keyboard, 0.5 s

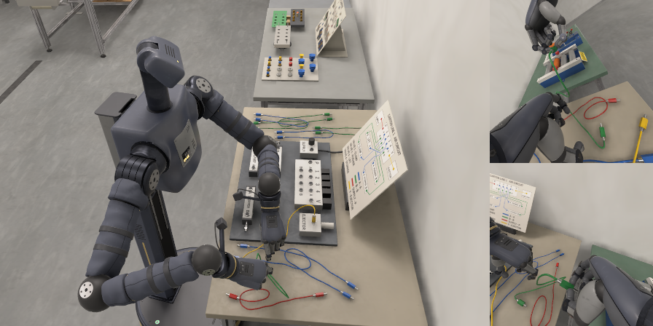R -12 1011 674, 5 92 38, 99 0 -13, 2, tips 18 34 106, 19 57 108, 7 45 62, -10 43 55, -22 42 51. L 20 1108 827, -10 99 -3, -15 2 99, 38, tips 15 -9 117, 15 -81 115, 6 -44 74, -10 -40 66, -22 -39 60. Base. Camera 1250, -3 66 75, 100 4 0

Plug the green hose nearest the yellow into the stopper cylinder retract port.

R> d51 f22 w99 i23 e7 l5 x2 L> d51 r68 w62 k10 q10 j6 x25 thumb 2 -14 -4 index 2 10 -1
